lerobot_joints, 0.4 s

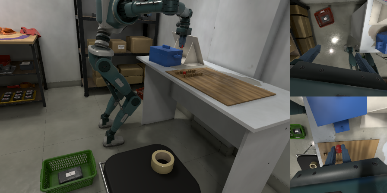R joints 106 65 -109 107 -85 84 -62, 434 -327 927, 0 1 -100, 98 21 1, 18. L joints 136 51 -125 83 -64 96 10, 482 349 1109, 1 0 -100, -26 -97 0, 110. Torso joints 355. Base. Camera -357 -1398 1119, 40 81 -43, 91 -41 7
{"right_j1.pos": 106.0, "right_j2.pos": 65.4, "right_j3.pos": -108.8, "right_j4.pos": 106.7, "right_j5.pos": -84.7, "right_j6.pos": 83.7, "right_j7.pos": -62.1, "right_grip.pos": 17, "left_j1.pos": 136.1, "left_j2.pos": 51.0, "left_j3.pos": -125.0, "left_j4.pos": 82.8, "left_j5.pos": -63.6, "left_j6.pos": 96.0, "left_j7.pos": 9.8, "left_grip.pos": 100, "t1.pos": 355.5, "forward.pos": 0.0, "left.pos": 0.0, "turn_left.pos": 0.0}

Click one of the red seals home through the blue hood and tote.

{"right_j1.pos": 106.0, "right_j2.pos": 65.5, "right_j3.pos": -108.8, "right_j4.pos": 106.8, "right_j5.pos": -84.7, "right_j6.pos": 83.7, "right_j7.pos": -62.2, "right_grip.pos": 8, "left_j1.pos": 136.2, "left_j2.pos": 51.0, "left_j3.pos": -125.0, "left_j4.pos": 83.0, "left_j5.pos": -63.6, "left_j6.pos": 96.0, "left_j7.pos": 9.9, "left_grip.pos": 100, "t1.pos": 355.5, "forward.pos": 18.1, "left.pos": 43.5, "turn_left.pos": -0.1}
